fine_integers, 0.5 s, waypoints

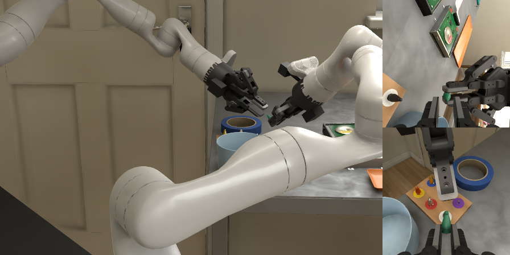R 701 -4 106, -1 73 -69, 100 1 0, 10. L 698 69 121, 18 -88 -44, 1 -45 89, 17. Camera -395 -948 633, 61 71 -36, 75 -66 -1
70064,-404,10649,-17291,-17480,-7482,1046,69828,6852,12086,20314,1191,1809,1745

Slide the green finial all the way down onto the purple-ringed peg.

70069,-408,10664,-17294,-17486,-7481,766,70042,4318,11055,20448,979,1459,1747
